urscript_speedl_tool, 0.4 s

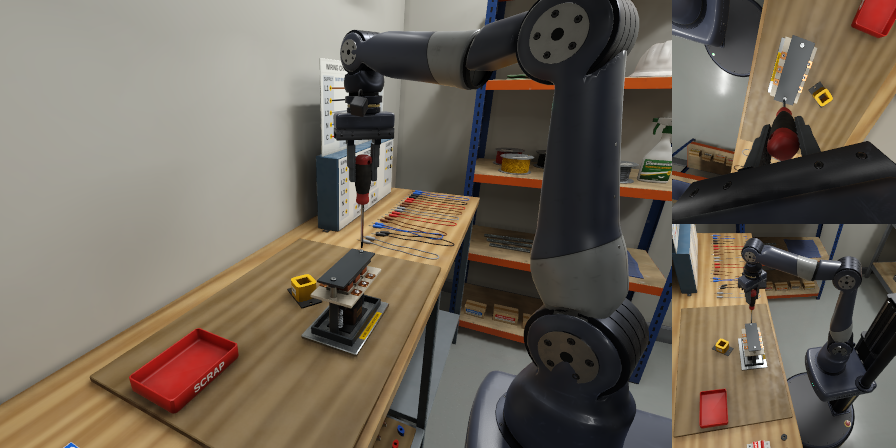R 53 162 702, 1 100 0, -99 1 -13, 33. Base. Camera 489, 0 36 93, 100 1 0

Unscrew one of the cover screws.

speedl(in_tool([-0.001, 0.005, 0.001, -0.01, 0.01, 2.18]), a=5)
rq_move(255)
set_base([0.000, 0.000, 0.000])
